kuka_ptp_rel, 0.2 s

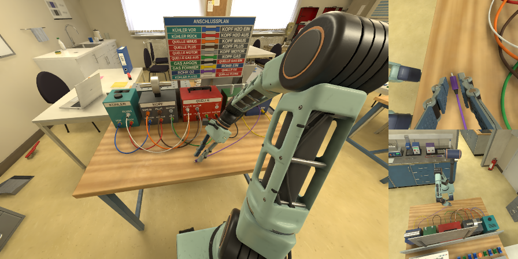R joints 39 22 26 118 23 63 -134, 383 38 39, -17 55 -82, 95 30 0, 24. Torso joints 252. Base. Head -9 41. Camera 3 122 547, 74 -11 -66, -15 -99 0

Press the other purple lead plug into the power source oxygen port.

PTP_REL {A1 -0.19, A2 1.08, A3 -0.12, A4 0.32, A5 -0.19, A6 -1.29, A7 -0.32}
